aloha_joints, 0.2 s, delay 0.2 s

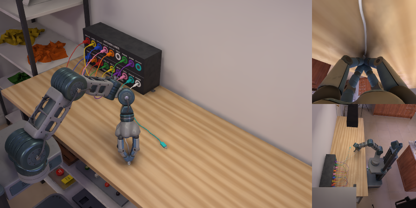R joints 113 -111 41 89 49 60 44, 332 -318 27, -32 -37 -87, 12 -93 35, 2, tips 0 -14 158, 12 0 160, 0 7 158, -11 0 158. Torso joints 570. Base. Camera -324 -940 1026, 63 48 -62, 64 -77 5
[1.964, -1.935, 0.713, 1.560, 0.853, 1.047, 0.762, 0.01, 0.000, -0.014, 0.158, 0.012, 0.000, 0.160, 0.000, 0.007, 0.158, -0.011, 0.000, 0.158, 0.570, 0.000, 0.000, 0.000]

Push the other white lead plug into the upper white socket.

[1.953, -1.928, 0.696, 1.566, 0.870, 1.057, 0.746, 0.00, 0.000, 0.006, 0.146, -0.020, 0.000, 0.138, 0.000, -0.021, 0.138, 0.016, 0.000, 0.139, 0.570, 0.000, 0.000, 0.000]
